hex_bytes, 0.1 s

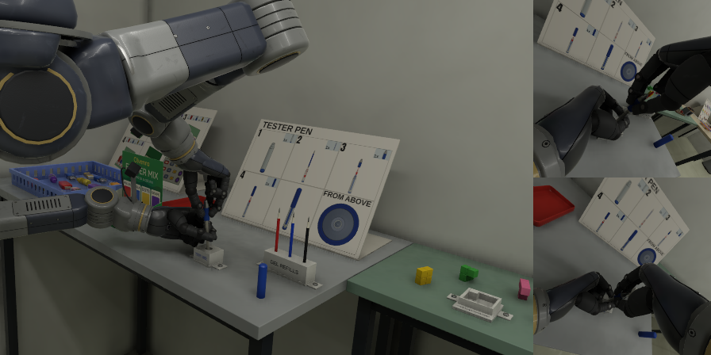R -104 276 894, 9 100 0, 70 -7 71, 2, tips 16 38 124, 24 54 125, 6 56 125, -10 40 59, -21 40 54. L -89 331 889, 79 26 -55, -57 0 -82, 0, tips 17 -42 122, 18 -49 123, 6 -45 63, -10 -43 56, -22 -42 51. Base. Camera 1248, 2 22 98, 100 -8 0

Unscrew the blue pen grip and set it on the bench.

7FB7F98018048035D2FFF800800800800800800800800800800800800800800800800800800800800800FFF800800800800800800800800800800800800800800800800800800
